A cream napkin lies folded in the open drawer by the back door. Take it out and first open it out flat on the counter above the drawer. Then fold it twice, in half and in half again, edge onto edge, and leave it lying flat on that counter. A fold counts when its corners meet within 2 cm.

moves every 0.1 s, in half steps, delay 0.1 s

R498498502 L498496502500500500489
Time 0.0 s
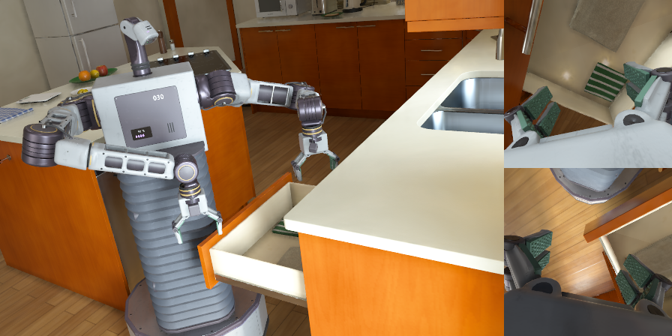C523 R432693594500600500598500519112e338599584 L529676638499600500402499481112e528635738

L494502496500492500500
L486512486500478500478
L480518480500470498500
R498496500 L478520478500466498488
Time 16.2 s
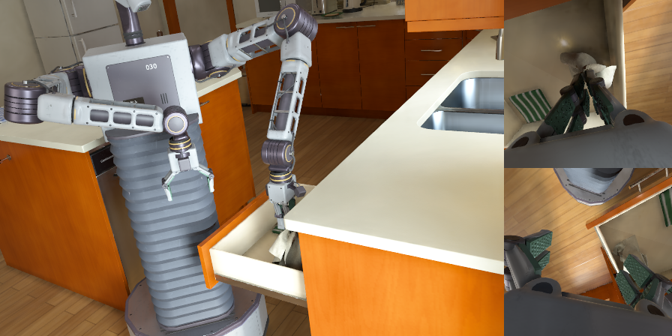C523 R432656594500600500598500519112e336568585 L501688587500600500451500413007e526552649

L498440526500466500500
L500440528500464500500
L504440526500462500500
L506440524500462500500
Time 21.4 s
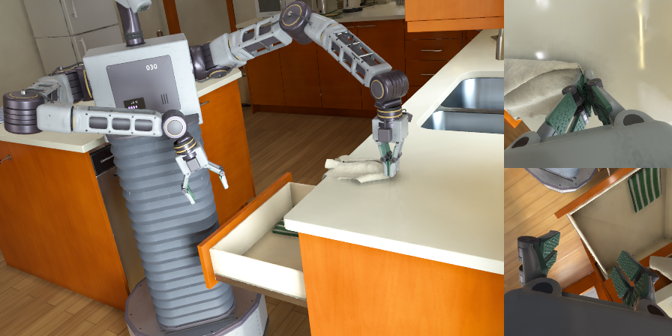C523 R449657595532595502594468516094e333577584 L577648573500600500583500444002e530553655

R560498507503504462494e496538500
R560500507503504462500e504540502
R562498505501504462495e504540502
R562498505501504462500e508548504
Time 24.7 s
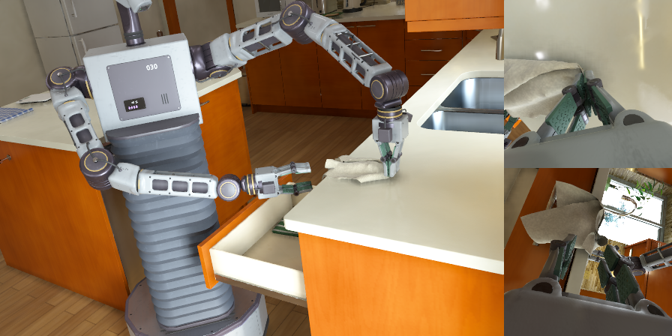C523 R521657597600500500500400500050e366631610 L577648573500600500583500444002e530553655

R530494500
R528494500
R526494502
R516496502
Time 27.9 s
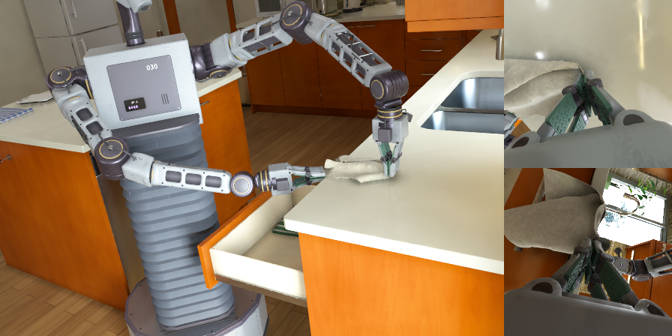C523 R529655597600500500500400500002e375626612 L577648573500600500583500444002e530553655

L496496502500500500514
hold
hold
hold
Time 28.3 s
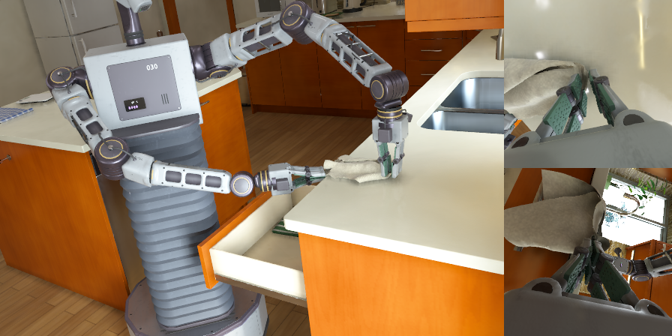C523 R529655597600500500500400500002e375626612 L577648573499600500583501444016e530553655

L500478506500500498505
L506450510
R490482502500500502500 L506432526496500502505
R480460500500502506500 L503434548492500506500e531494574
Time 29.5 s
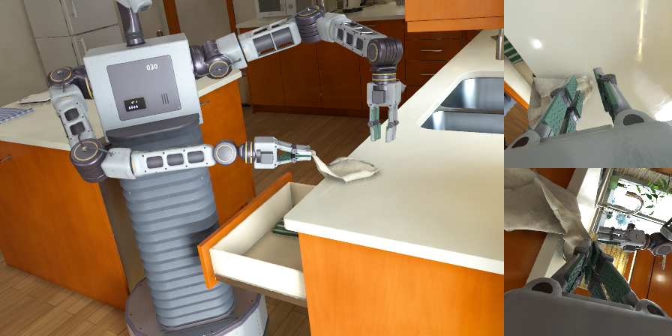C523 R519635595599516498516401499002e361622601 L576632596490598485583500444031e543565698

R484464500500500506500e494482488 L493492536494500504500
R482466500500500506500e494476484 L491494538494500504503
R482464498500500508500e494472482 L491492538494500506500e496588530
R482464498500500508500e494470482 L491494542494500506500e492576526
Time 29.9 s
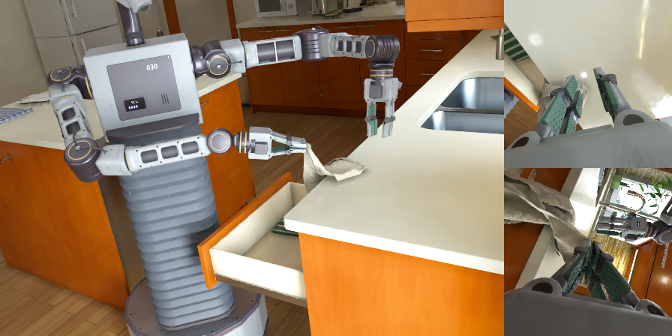C523 R516628594598521497521402499002e358619598 L575630602486597479583500444034e544586707

R482460498502502508500e494468482 L491494544494500504500
R480460496502502508500e494466482 L491492542494500504500
R478460496500500508500 L489494542494500506500
R472448492500500512500 L485492554490500508500
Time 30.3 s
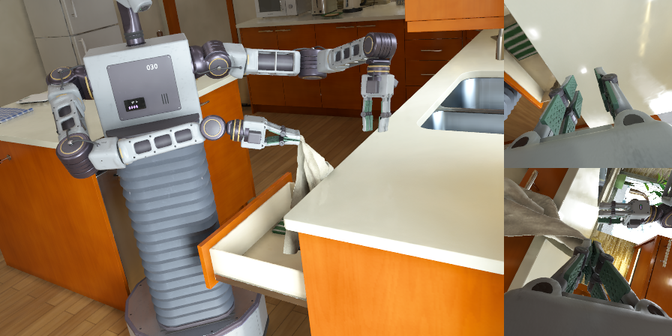C523 R512620593596526497526404498002e355613594 L574629611483595474583500444034e540602713

R464436487500502514500 L481490568486502510503
R458428483500502516500 L473490574484502512506e461572541
R454424479500502516500 L457490575480500514500e453572543
R450422473502502518500 L443492563480500514500e449562547
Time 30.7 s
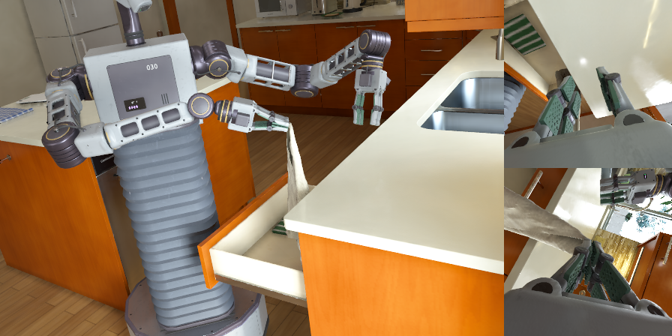C523 R504606589593537495537407497002e350600588 L568628626475589462583499444040e530620722

R445422467502502518500 L431496543484502512500e457536553
R443422463500500516500 L424500523488502510504e465518551
R441430457500500514500 L420502505490502510500e469520534
R441430453500502514500 L420504493490502508500e468526520
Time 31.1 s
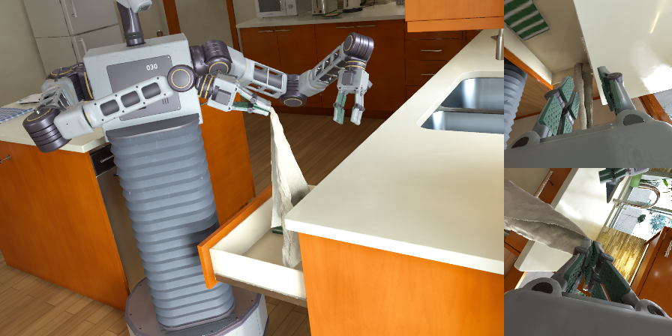C523 R492590581588548495548412496002e343586585 L553628632469582453583500444044e521628732

R441434453502502516500 L420506487490502508500
R441436453502502516500 L422506485490500508503
R441436453500502514500 L424506485492500506500
R439436451500502514500 L424506485492502506500
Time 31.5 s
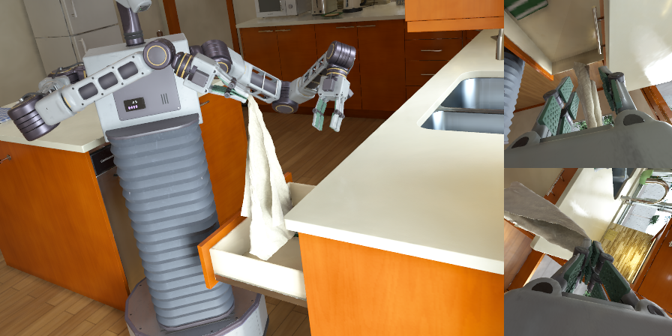C523 R480577570582557494557418495002e337577584 L536630629465577447583500445047e513634735

R439436451500502514500 L424506485490502508500
R439434451500502514500 L426504483490500508503
R439436453500502516500 L430504485492500506500
R441438455500502514500 L446502491494500504500
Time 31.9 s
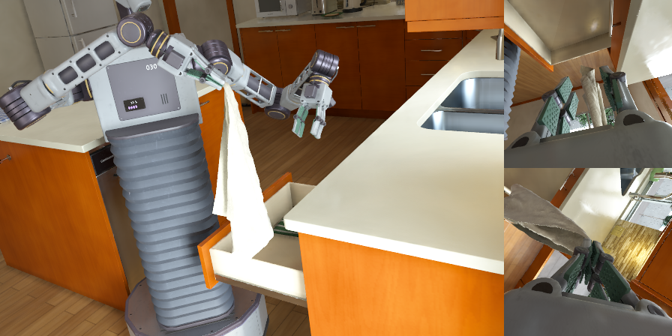C523 R467563559575566493566425493002e334568585 L521632625461572443583500444050e506640737

R451448463500502512500 L474500496496500502500
R466462473500502508500
R484482488
hold
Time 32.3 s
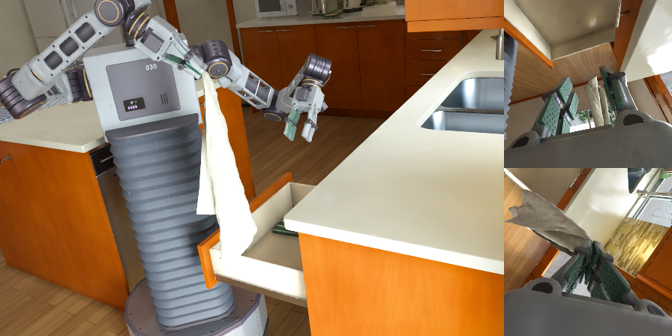C523 R460556553571570493570429492002e334562585 L518632624461571441583500444050e504641737

hold
R496496502
hold
R496496502500500502500
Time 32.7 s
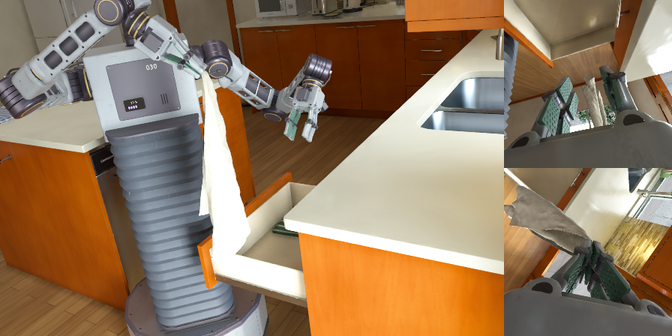C523 R460556552571570493570429493002e334562585 L518632624460571441583500444050e504641737

hold
hold
hold
hold
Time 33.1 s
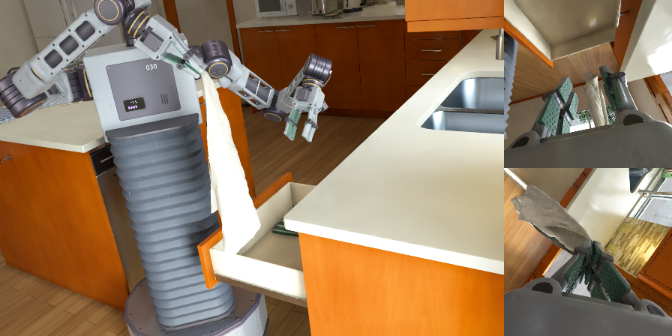C523 R460556552570571493571430492002e334562586 L518632624460571441583500444050e504641737

hold
hold
hold
hold
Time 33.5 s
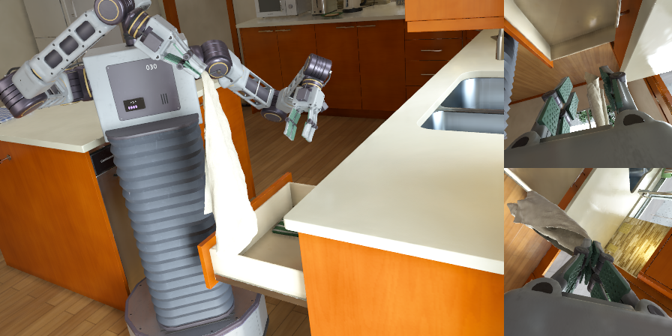C523 R460556552570571493571430492002e334562586 L518632624460571441583500444050e504641737

hold
hold
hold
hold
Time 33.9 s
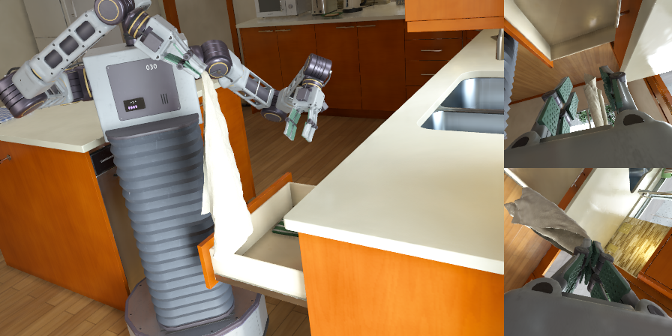C523 R460556552570571493571430492002e334562586 L518632624460571441583500444050e504641737

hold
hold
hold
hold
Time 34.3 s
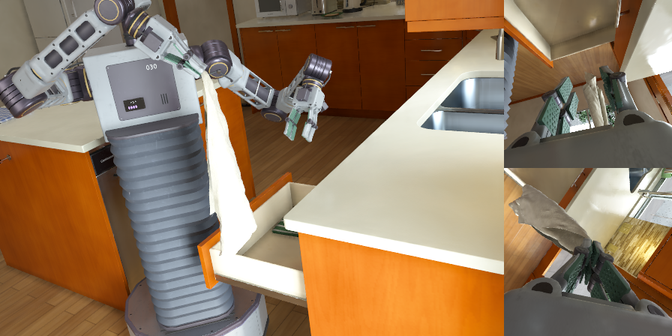C523 R460556552570571493571430492002e334562586 L518632624460571441583500444050e504641737

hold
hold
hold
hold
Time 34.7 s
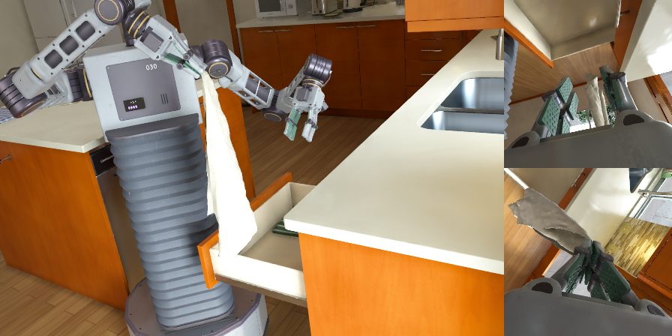C523 R460556552570571493571430492002e334562586 L518632624460571441583500444050e504641737

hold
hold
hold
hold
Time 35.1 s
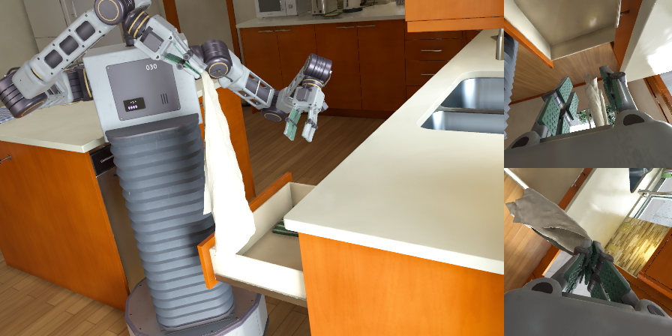C523 R460556552570571493571430492002e334562586 L518632624460571441583500444050e504641737

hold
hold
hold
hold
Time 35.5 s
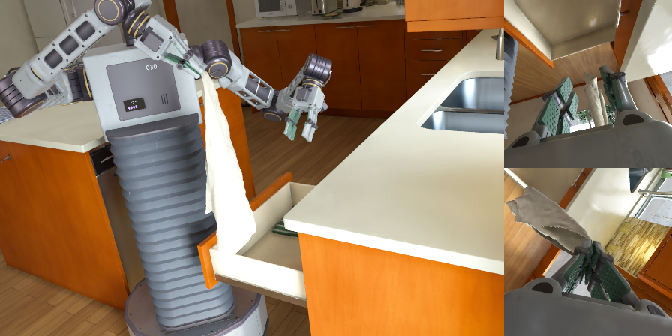C523 R460556552570571493571430492002e334562586 L518632624460571441583500444050e504641737

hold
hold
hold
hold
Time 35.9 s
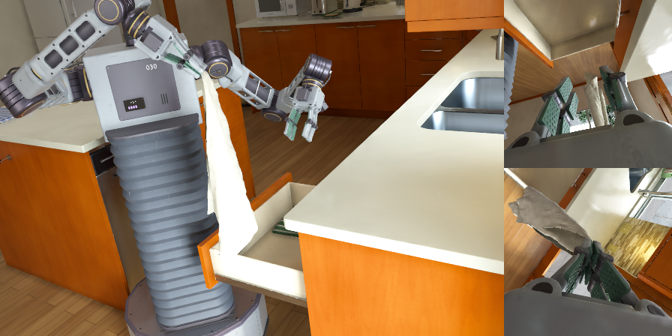C523 R460556552570571493571430492002e334562585 L518632624460571441583500444050e504641737

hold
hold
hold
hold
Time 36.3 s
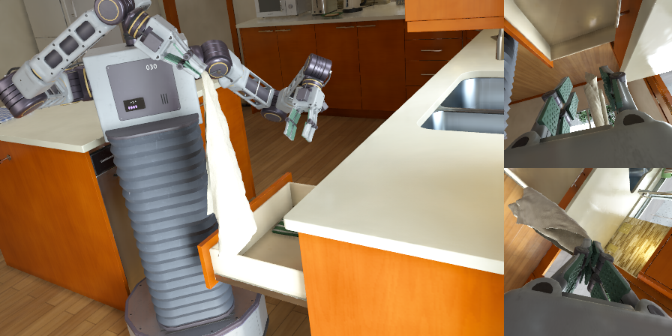C523 R460556552570571493571430492002e334562586 L518632624460571441583500444050e504641737

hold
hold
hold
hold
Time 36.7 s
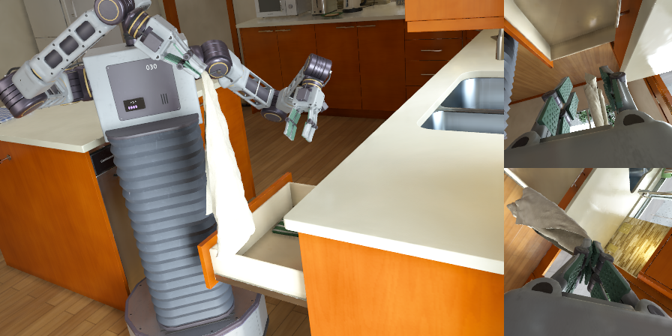C523 R460556552570571493571430492002e334562586 L518632624460571441583500444050e504641737

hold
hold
R498498490510510498500 L490498486
R498498478518520498500 L482500470
R498498472524526498500 L479502462
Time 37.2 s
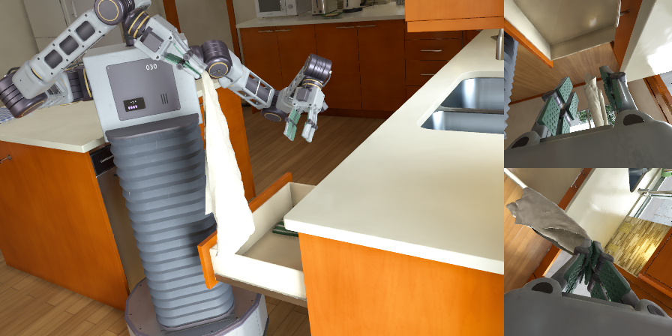C523 R460556551570571493569430485002e335562586 L516632622460571441583500444050e506641736

R498496472526526498500 L479502462
R498496474526528496500 L479502462498500500500e524490482
R498496476526528496500 L479502464
R498496476526528496500 L479502464
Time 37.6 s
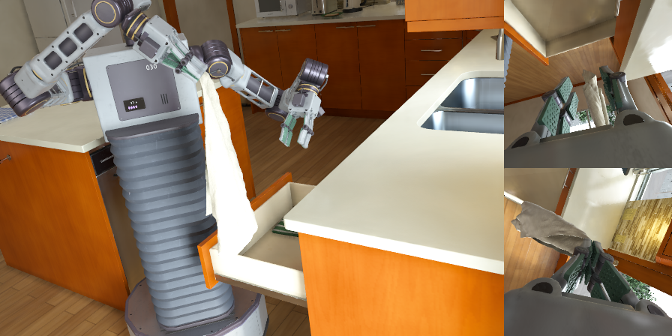C523 R460556544570571492562434459002e338561586 L512634613460571441583500444050e510639732

R498496474528528498500 L479500464
R498496472528528498500 L479502464
R498496472526528496500 L479502462
R500496474526528496500 L477500462
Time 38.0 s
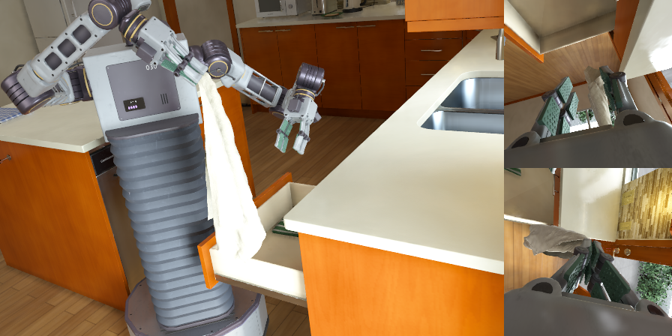C523 R460556538570571493550444434002e341560586 L508635605460571441583500444050e515638727

R498496478528528496500 L479500464
R498494488532534496500 L479502464498500500500
R496496498540542495500 L479502464
R496496502548550495500 L479500464
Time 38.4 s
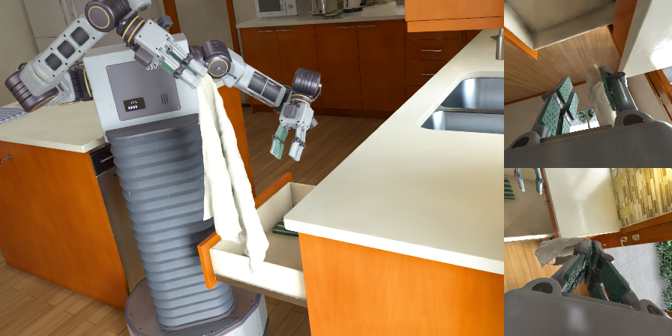C523 R461556534571570492530461413002e343559587 L504636596460570441583500444050e519636721

R496498502556556493500 L479500464
R496498502558558493500e504488502 L481500466
R496496502558558493500 L482500468
R496494502556556493500 L482500470
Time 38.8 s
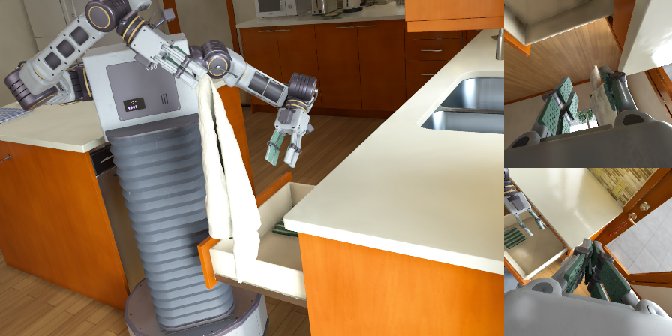C523 R461556533570571492490499401002e342557587 L500637588460570441583500444050e522635715

R496496504558558493500 L484500472
R496498504558558495500 L486500472
R496496504558558493500 L484500472498500500500
R496496502558558493500 L484500472
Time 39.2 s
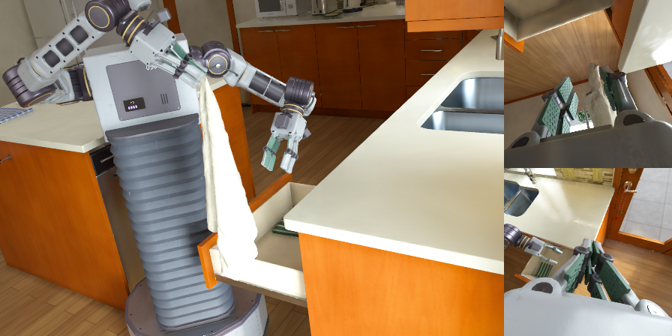C523 R461556534570571493451540423002e341556588 L497638581460570441583500444050e525634709

R496496502558558493500 L486500480
R498496504558558495500 L492498492
R498496504558560495500
R496496504558560493500 L498496502
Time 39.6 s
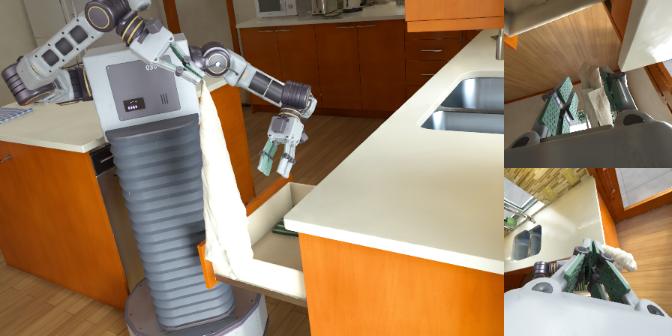C523 R461556534570571493430566473002e341554588 L495639577460570441583500444050e525634706

R496498502558560493500
R496498502556556493500
R496496502554554493500
R496496502544546495500
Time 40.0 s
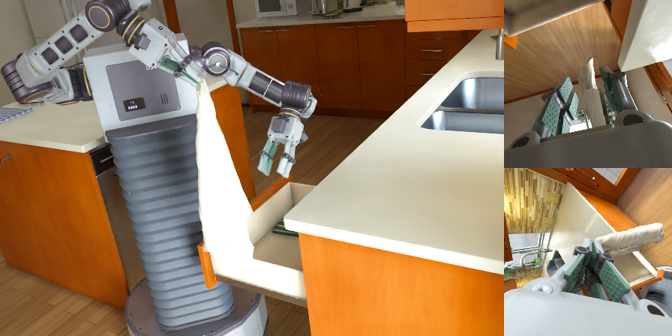C523 R461556534570571492435568533002e340553588 L495638577460570441583500444050e525634706

R496496504536536495500
R498496504524524498500
hold
hold
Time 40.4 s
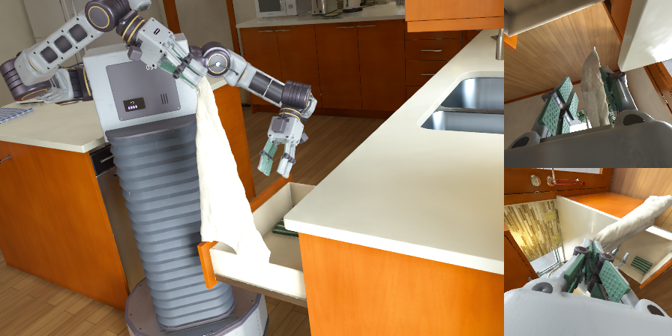C523 R461556534570571492448559562002e340552589 L495638577460570441583500444050e525634706

hold
hold
hold
hold
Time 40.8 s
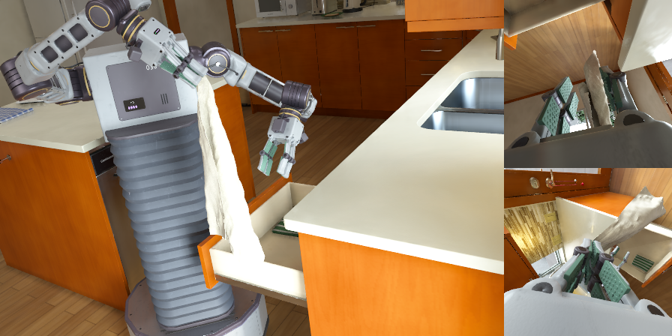C523 R461556534570571492447559562002e340552589 L495639577460570441583500444050e525634706

hold
hold
hold
hold
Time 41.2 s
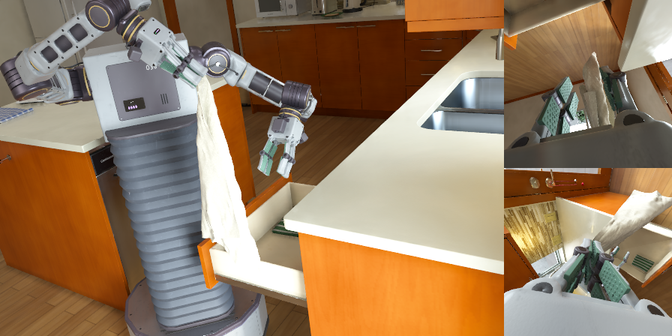C523 R461556534570571492447559562002e340552589 L495638577460570441583500444050e525634706

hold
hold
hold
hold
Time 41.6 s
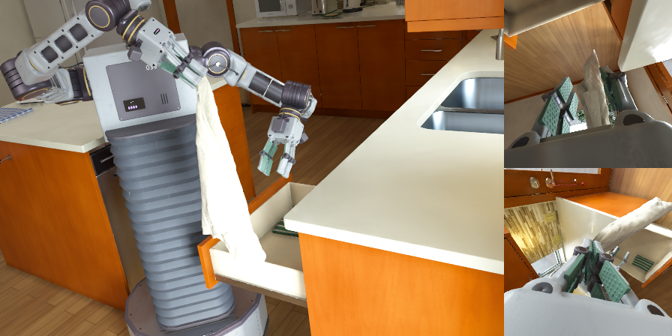C523 R461556534570571492447559562002e340552589 L495638577460570441583500444050e525634706

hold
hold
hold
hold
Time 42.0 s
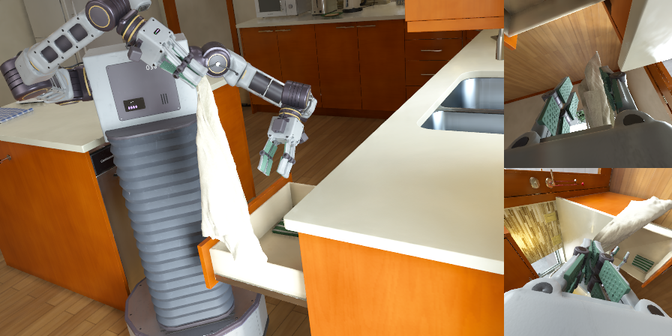C523 R461556534570571492447559562002e340552589 L495638577460570441583500444050e525634706

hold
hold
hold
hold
